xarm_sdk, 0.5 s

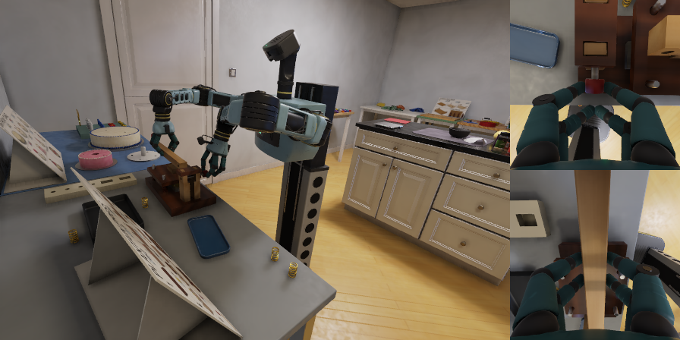R 502 -201 141, 0 0 -100, -98 -21 0, 24, tips 19 -20 130, 19 19 130, -19 20 130, -19 -20 130. L 373 33 117, 33 7 -94, 22 -98 0, 20, tips 19 17 131, 19 -19 131, -19 -7 127, -19 7 127. Base. Camera 617 862 494, -43 -82 -38, -90 44 7
right.set_servo_cartesian([502.4, -201.0, 140.7, -179.9, 0.2, -77.9])
right.set_gripper_position(180)
right.move_thumb(18.6, -20.4, 129.5)
right.move_index(18.6, 19.5, 130.2)
right.move_middle(-18.6, 19.8, 130.2)
right.move_ring(-18.6, -20.1, 130.4)
left.set_servo_cartesian([372.8, 32.6, 117.4, -179.9, -19.6, 12.5])
left.set_gripper_position(154)
left.move_thumb(18.6, 17.5, 130.9)
left.move_index(18.6, -19.0, 131.0)
left.move_middle(-18.6, -6.7, 127.1)
left.move_ring(-18.6, 6.6, 127.1)
base.move(0.0, 0.0, 0.0)

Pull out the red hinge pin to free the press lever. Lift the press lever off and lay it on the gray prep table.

right.set_servo_cartesian([501.5, -208.8, 146.2, -180.0, 0.0, -77.9])
right.set_gripper_position(69)
right.move_thumb(18.6, -2.9, 122.5)
right.move_index(18.6, -9.4, 115.9)
right.move_middle(-18.6, -9.3, 115.7)
right.move_ring(-18.6, 9.8, 115.9)
left.set_servo_cartesian([395.4, 37.7, 118.1, -180.0, -19.9, 12.5])
left.set_gripper_position(39)
left.move_thumb(18.6, 9.5, 127.9)
left.move_index(18.6, -2.0, 125.0)
left.move_middle(-18.6, -3.6, 126.3)
left.move_ring(-18.6, 4.5, 126.0)
